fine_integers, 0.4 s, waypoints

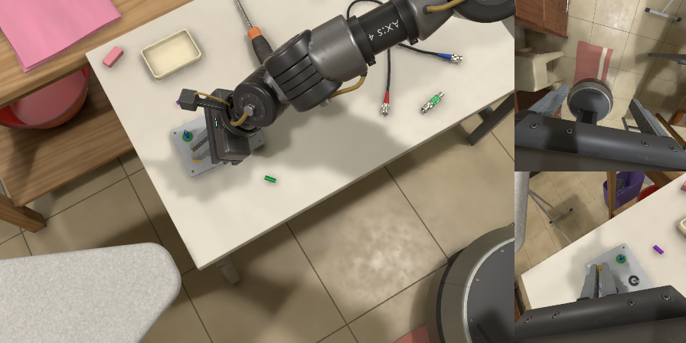R 631 -673 862, 54 -20 -82, -35 -94 0, 7. L 528 -3 947, 0 0 -100, 0 -100 0, 110. Camera 674 -353 1671, -13 -28 -95, -87 49 -2
63130,-67273,86187,28551,-5084,9005,716,52752,-298,94696,-31410,11,7,11000

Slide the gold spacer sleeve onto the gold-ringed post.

63134,-67331,84807,28559,-5083,9021,16,52753,-295,94697,-31410,5,9,11000
